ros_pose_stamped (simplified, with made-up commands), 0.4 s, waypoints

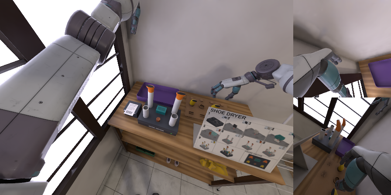R 588 -549 225, 0 0 -100, 42 91 1, 60, tips 21 17 153, 34 98 155, 9 98 154. L 924 47 550, -26 23 -94, -97 -4 26, 119, tips 21 14 152, 30 -130 154, 6 -130 154. Base. Camera 131 -4 712, 69 -3 -72, -5 -100 0
right_pose: {position: {x: 0.5882, y: -0.5490, z: 0.2246}, orientation: {x: 0.212, y: 0.977, z: 0.003, w: 0.001}}
right_gripper: {position: 0.0603}
right_thumb: {thumb_x: 0.0213, thumb_y: 0.0173, thumb_z: 0.1531}
right_index: {index_x: 0.0340, index_y: 0.0976, index_z: 0.1546}
right_middle: {middle_x: 0.0089, middle_y: 0.0985, middle_z: 0.1544}
left_pose: {position: {x: 0.9235, y: 0.0465, z: 0.5502}, orientation: {x: 0.700, y: -0.692, z: -0.175, w: 0.012}}
left_gripper: {position: 0.1190}
left_thumb: {thumb_x: 0.0214, thumb_y: 0.0136, thumb_z: 0.1519}
left_index: {index_x: 0.0299, index_y: -0.1296, index_z: 0.1536}
left_middle: {middle_x: 0.0058, middle_y: -0.1301, middle_z: 0.1545}
base: {forward: 0.0000, left: 0.0000, turn_left: 0.000}

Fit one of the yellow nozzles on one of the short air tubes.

right_pose: {position: {x: 0.6276, y: -0.6127, z: 0.1184}, orientation: {x: 0.197, y: 0.980, z: -0.002, w: 0.003}}
right_gripper: {position: 0.0604}
right_thumb: {thumb_x: 0.0214, thumb_y: 0.0175, thumb_z: 0.1531}
right_index: {index_x: 0.0339, index_y: 0.0972, index_z: 0.1546}
right_middle: {middle_x: 0.0089, middle_y: 0.0975, middle_z: 0.1544}
left_pose: {position: {x: 0.9238, y: 0.0465, z: 0.5490}, orientation: {x: 0.700, y: -0.692, z: -0.176, w: 0.013}}
left_thumb: {thumb_x: 0.0214, thumb_y: 0.0135, thumb_z: 0.1519}
base: {forward: -0.0001, left: -0.0001, turn_left: 0.000}
